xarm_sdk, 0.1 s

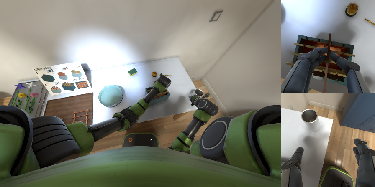R 381 -448 217, 19 -49 -85, -87 -49 9, 126, tips 0 -75 146, 12 74 147, -12 74 147. L 577 -177 166, 32 23 -92, 41 -91 -8, 1, tips 0 9 145, 12 -9 147, -12 -8 147. Base. Camera 98 -2 909, 48 0 -88, 0 -100 0
right.set_servo_cartesian([381.3, -447.8, 216.8, 174.1, -31.3, -57.2])
right.set_gripper_position(850)
right.move_thumb(0.0, -74.9, 145.6)
right.move_index(11.5, 73.7, 146.7)
right.move_middle(-11.5, 73.7, 146.7)
left.set_servo_cartesian([577.4, -177.1, 165.9, -174.9, -22.6, 22.5])
left.set_gripper_position(5)
left.move_thumb(0.0, 9.4, 145.2)
left.move_index(11.5, -8.7, 146.6)
left.move_middle(-11.5, -8.2, 146.8)
base.move(0.0, 0.0, 0.0)

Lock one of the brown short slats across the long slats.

right.set_servo_cartesian([381.3, -447.6, 216.8, 174.1, -31.3, -57.2])
right.move_index(11.5, 73.6, 146.8)
right.move_middle(-11.5, 73.6, 146.8)
left.set_servo_cartesian([584.5, -212.4, 162.9, -175.3, -22.4, 18.1])
left.set_gripper_position(0)
left.move_thumb(0.0, -2.9, 139.4)
left.move_index(11.5, 1.6, 142.2)
left.move_middle(-11.5, 1.9, 142.8)
base.move(0.1, -0.1, 0.0)
